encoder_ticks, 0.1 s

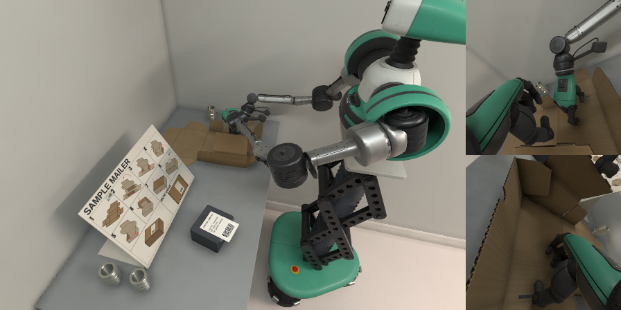R joints 19 21 -13 74 58 -69 -71, 487 -196 4, 8 -1 -100, 36 93 2, 34, tips 14 13 110, 15 81 112, 6 44 74, -10 40 66, -22 39 60. L joints 69 23 -90 81 92 -25 -24, 499 -109 162, 12 -31 -94, -33 88 -33, 13, tips 17 -27 105, 18 -67 105, 6 -43 72, -10 -40 64, -21 -39 58. Torso joints 409. Base. Camera 317 809 878, 14 -71 -69, -98 -21 2
2260,2288,1897,2888,2707,1262,1237,34,14,13,110,15,81,112,6,44,74,-10,40,66,-22,39,60,2832,2314,1027,2971,3096,1769,1770,13,17,-27,105,18,-67,105,6,-43,72,-10,-40,64,-21,-39,58,409,0,0,2048

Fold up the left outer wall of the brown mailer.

2273,2278,1883,2847,2690,1275,1230,42,15,12,112,14,93,116,6,44,74,-10,40,66,-21,39,60,2868,2375,1022,3025,3045,1770,1866,0,19,-47,97,21,-50,97,6,-43,69,-10,-40,61,-20,-39,55,409,0,0,2048
